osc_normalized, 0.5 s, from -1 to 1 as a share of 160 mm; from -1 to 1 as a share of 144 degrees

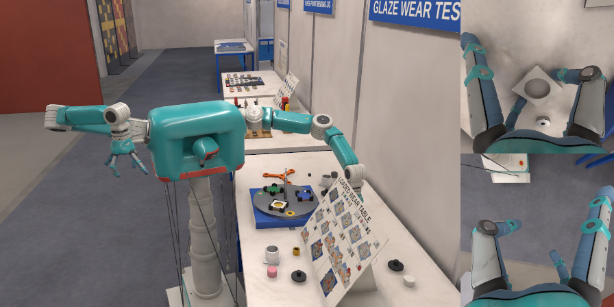R 343 -330 333, 0 0 -100, 70 -71 0, 65, tips 0 -39 120, 95 0 110, 0 39 120, -96 0 109. L 464 556 5, -1 0 -100, 46 -89 -1, 56, tips 0 35 115, 95 0 110, 0 -34 116, -96 0 109. Base. Camera 1638 -314 897, -89 26 -38, 30 95 -4

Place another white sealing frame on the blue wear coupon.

[0.000, 0.000, 0.000, 0.000, 0.000, 0.000, -0.04, 0.000, 0.000, 0.000, 0.000, 0.000, 0.000, 0.000, 0.000, 0.000, 0.000, 0.000, 0.000, 0.000, 0.001, -0.018, 0.000, 0.000, 0.000, 0.40, 0.000, -0.027, 0.007, -0.026, 0.000, 0.023, 0.000, 0.053, -0.016, 0.021, 0.000, 0.013, 0.000, 0.000, 0.000]
